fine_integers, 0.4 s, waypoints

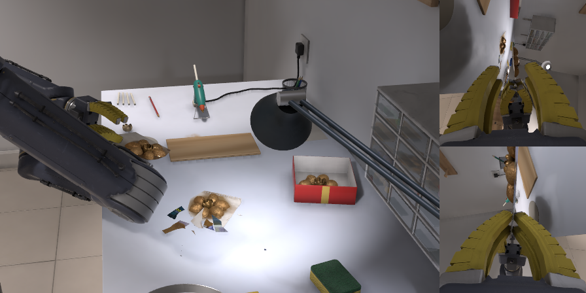R 411 126 112, 86 49 -16, -24 9 -97, 0. L 434 189 102, 53 -84 -14, 27 2 96, 45. Camera 141 -1226 805, 34 82 -47, 92 -38 0
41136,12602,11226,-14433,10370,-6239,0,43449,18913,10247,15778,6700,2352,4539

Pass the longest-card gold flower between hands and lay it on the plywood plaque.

41141,12597,11225,-14436,10362,-6243,0,45444,15539,9742,15799,6594,2178,4463
